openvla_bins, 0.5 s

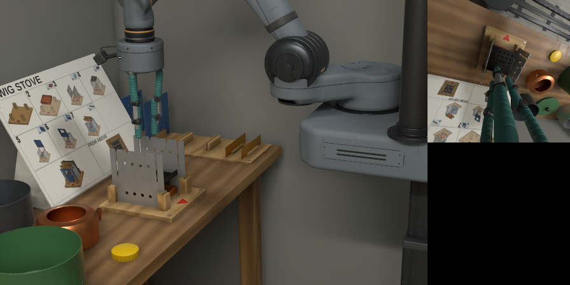R -155 -31 1584, 1 94 34, 59 27 -76, 32. Base. Camera 638, -3 -95 -32

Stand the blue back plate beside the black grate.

113 88 215 142 95 133 64 128 128 128
